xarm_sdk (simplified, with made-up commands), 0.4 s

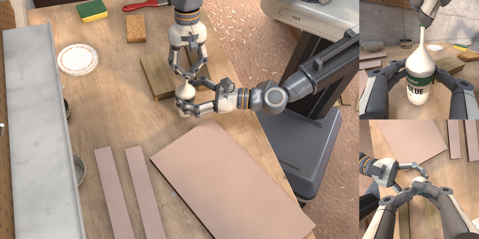R 556 -340 1053, 23 21 -95, 66 -75 0, 0, tips 0 -10 145, 12 -6 138, -12 8 147. L 558 -342 959, 31 -93 -17, -95 -32 0, 44, tips 0 32 145, 12 -28 146, -12 -30 146. Camera 1107 -106 1780, -49 -22 -85, -47 88 5
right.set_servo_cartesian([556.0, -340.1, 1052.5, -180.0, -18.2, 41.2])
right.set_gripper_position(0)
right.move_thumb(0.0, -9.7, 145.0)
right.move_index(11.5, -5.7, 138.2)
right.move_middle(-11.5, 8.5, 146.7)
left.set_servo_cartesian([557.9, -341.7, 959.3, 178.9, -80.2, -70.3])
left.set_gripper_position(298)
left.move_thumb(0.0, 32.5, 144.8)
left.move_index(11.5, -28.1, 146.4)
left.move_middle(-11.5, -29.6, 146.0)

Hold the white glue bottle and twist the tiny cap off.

right.set_servo_cartesian([558.5, -340.4, 1046.1, -179.7, -21.4, 53.7])
right.move_thumb(0.0, 5.2, 138.1)
right.move_index(11.5, 12.2, 144.5)
right.move_middle(-11.5, 4.3, 145.4)
left.set_servo_cartesian([557.9, -341.6, 957.0, 179.2, -80.1, -70.7])
left.set_gripper_position(199)
left.move_thumb(0.0, -0.3, 132.0)
left.move_index(11.5, -0.8, 136.9)
left.move_middle(-11.5, -3.4, 137.9)
